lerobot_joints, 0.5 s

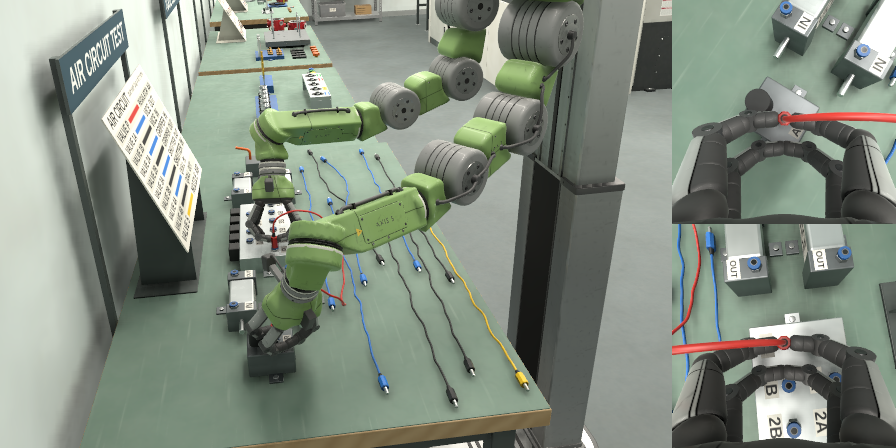R joints -14 8 54 33 57 -101 52, 576 43 50, 7 47 -88, 99 -12 1, 8, tips 18 -11 129, 18 12 130, -18 5 131, -18 -5 131. L joints 34 26 36 30 65 -114 33, 595 405 55, 25 -39 -89, -88 -48 -3, 8, tips 17 12 130, 18 -12 129, -18 -5 131, -18 5 131. Torso joints 761. Base. Camera 613 1318 709, -12 -89 -44, -99 15 -4
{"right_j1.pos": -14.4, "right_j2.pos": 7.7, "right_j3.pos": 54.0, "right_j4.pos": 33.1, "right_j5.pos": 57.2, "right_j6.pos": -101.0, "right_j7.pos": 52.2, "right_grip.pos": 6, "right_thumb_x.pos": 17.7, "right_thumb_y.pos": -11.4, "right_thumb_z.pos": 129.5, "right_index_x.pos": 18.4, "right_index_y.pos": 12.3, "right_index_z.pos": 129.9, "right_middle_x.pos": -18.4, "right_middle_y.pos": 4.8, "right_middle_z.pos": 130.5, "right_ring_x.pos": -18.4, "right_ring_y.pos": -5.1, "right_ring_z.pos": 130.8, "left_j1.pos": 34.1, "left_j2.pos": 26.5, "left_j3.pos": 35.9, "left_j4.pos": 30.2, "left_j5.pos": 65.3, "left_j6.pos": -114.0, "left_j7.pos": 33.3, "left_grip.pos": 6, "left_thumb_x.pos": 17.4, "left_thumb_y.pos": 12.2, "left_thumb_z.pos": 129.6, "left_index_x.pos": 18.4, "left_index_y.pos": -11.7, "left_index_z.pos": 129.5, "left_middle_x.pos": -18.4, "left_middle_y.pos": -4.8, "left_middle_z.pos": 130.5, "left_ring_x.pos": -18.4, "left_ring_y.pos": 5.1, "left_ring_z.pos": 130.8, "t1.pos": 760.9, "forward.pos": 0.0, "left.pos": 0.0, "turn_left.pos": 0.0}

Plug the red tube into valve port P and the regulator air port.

{"right_j1.pos": -14.1, "right_j2.pos": 6.5, "right_j3.pos": 56.0, "right_j4.pos": 33.5, "right_j5.pos": 57.9, "right_j6.pos": -102.9, "right_j7.pos": 53.5, "right_grip.pos": 16, "right_thumb_x.pos": 17.8, "right_thumb_y.pos": -19.2, "right_thumb_z.pos": 129.5, "right_index_x.pos": 18.4, "right_index_y.pos": 19.8, "right_index_z.pos": 130.0, "right_middle_x.pos": -18.4, "right_middle_y.pos": 12.9, "right_middle_z.pos": 130.1, "right_ring_x.pos": -18.4, "right_ring_y.pos": -12.9, "right_ring_z.pos": 130.3, "left_j1.pos": 34.3, "left_j2.pos": 25.2, "left_j3.pos": 38.2, "left_j4.pos": 30.4, "left_j5.pos": 66.1, "left_j6.pos": -116.0, "left_j7.pos": 34.9, "left_grip.pos": 16, "left_thumb_x.pos": 17.4, "left_thumb_y.pos": 19.3, "left_thumb_z.pos": 129.6, "left_index_x.pos": 18.4, "left_index_y.pos": -18.9, "left_index_z.pos": 129.4, "left_middle_x.pos": -18.4, "left_middle_y.pos": -11.9, "left_middle_z.pos": 130.2, "left_ring_x.pos": -18.4, "left_ring_y.pos": 12.1, "left_ring_z.pos": 130.4, "t1.pos": 761.0, "forward.pos": 0.1, "left.pos": 0.0, "turn_left.pos": 0.0}
